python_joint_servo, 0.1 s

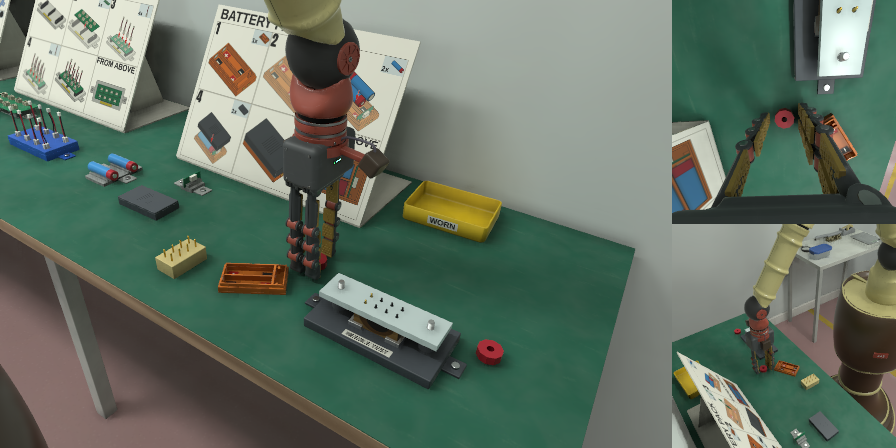R joints 58 26 36 88 0 30 -99, 330 -479 26, 0 0 -100, -65 76 0, 44. Torso joints 260. Base. Camera -232 -329 452, 80 -25 -55, -27 -96 4
arm.servo_j([1.014, 0.457, 0.620, 1.533, 0.005, 0.528, -1.726])
arm.gripper.move(0.044)
torso.move(0.260)
base.move(0.000, 0.000, 0.000)

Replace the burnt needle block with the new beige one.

arm.servo_j([1.013, 0.443, 0.616, 1.540, 0.005, 0.539, -1.725])
